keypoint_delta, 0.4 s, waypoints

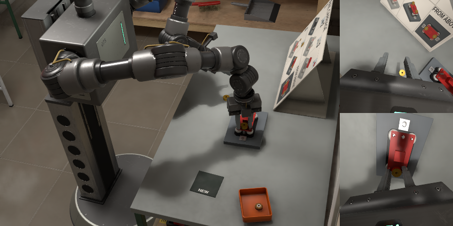R 138 1203 1209, 0 100 0, 100 0 9, 31. L 98 1151 1472, 67 70 24, 34 -1 -94, 44. Base. Camera 1268, -7 68 73, 99 10 0

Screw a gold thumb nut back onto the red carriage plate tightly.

R500501501511499495489499504 L500500500 B500500500
